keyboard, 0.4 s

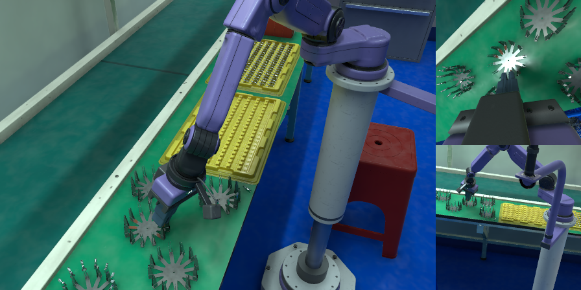R -112 613 537, -39 92 5, 59 21 78, 4. Camera 673, 0 62 78, 100 0 0

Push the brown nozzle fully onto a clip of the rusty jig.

> a3 f3 s2 q2 l2 x4
